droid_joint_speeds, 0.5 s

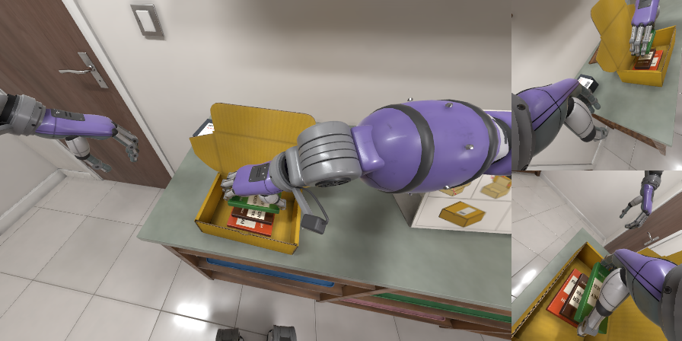R joints 110 42 -95 137 58 -56 22, 363 4 963, 19 -5 -98, 23 97 -1, 96, tips 16 -19 119, 21 113 121, 4 112 122, -13 113 118. L joints 65 86 -34 112 106 -63 -28, 434 320 1023, 0 0 -100, -64 76 0, 39, tips 15 -20 124, 21 -74 125, 4 -74 125, -13 -75 122. Torso joints 437. Base. Head 0 50. Camera 161 0 1315, 64 0 -77, 0 -100 0

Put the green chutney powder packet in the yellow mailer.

[-0.01, -0.03, 0.00, -0.01, -0.03, -0.02, 0.02, 0.00, 0.000, 0.000, 0.000, 0.000, 0.000, 0.000, 0.000, 0.000, 0.000, 0.000, 0.000, 0.000, 0.00, 0.00, 0.00, 0.00, 0.00, 0.00, 0.00, 0.59, 0.000, 0.000, 0.000, 0.000, 0.000, 0.000, 0.000, 0.000, 0.000, 0.000, 0.000, 0.000, 0.000, 0.000, 0.000, 0.000, 0.00, 0.00]
